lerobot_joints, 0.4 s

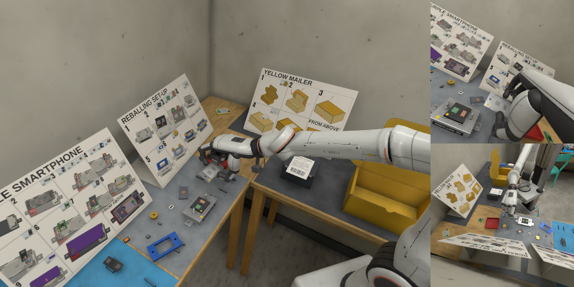R joints -26 -4 124 73 22 -83, 531 358 94, 15 36 -92, 74 58 35, 25, tips 24 35 155, 23 99 157, 9 63 89, -14 60 80, -31 59 72. Torso joints 361. Camera -94 544 752, 74 -23 -63, -28 -96 2
{"j1.pos": -26.4, "j2.pos": -4.4, "j3.pos": 124.2, "j4.pos": 72.9, "j5.pos": 21.8, "j6.pos": -83.3, "grip.pos": 18, "thumb_x.pos": 24.0, "thumb_y.pos": 34.8, "thumb_z.pos": 154.5, "index_x.pos": 23.5, "index_y.pos": 99.0, "index_z.pos": 156.7, "middle_x.pos": 9.1, "middle_y.pos": 63.4, "middle_z.pos": 89.3, "ring_x.pos": -14.5, "ring_y.pos": 60.3, "ring_z.pos": 79.6, "little_x.pos": -31.3, "little_y.pos": 59.4, "little_z.pos": 72.0, "t1.pos": 360.6}

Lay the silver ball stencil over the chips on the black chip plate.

{"j1.pos": -32.4, "j2.pos": -0.7, "j3.pos": 116.3, "j4.pos": 34.5, "j5.pos": 25.4, "j6.pos": -44.6, "grip.pos": 7, "thumb_x.pos": 23.6, "thumb_y.pos": 40.4, "thumb_z.pos": 152.9, "index_x.pos": 24.5, "index_y.pos": 92.5, "index_z.pos": 153.8, "middle_x.pos": 9.0, "middle_y.pos": 63.5, "middle_z.pos": 89.3, "ring_x.pos": -14.8, "ring_y.pos": 60.6, "ring_z.pos": 79.4, "little_x.pos": -30.7, "little_y.pos": 59.4, "little_z.pos": 71.8, "t1.pos": 360.7}
